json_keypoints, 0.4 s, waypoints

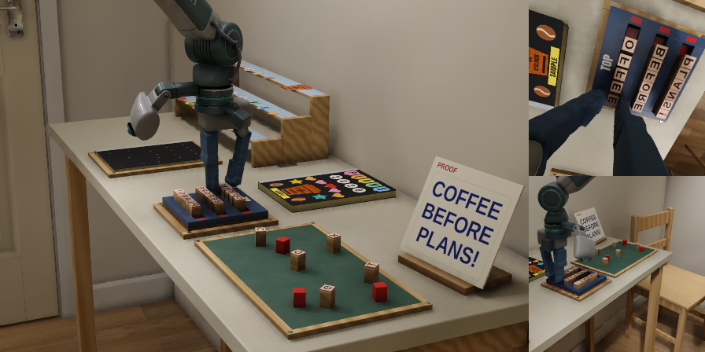R 712 199 31, 0 0 -100, -94 34 0, 21. Camera -233 -922 502, 66 69 -30, 73 -69 0
{"arm": {"points": [711.7, 198.6, 150.8, 730.9, 191.7, 30.8, 692.4, 205.5, 30.8]}}

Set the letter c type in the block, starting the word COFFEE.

{"arm": {"points": [703.4, 182.7, 176.7, 722.6, 175.3, 56.7, 684.5, 190.1, 56.7]}}
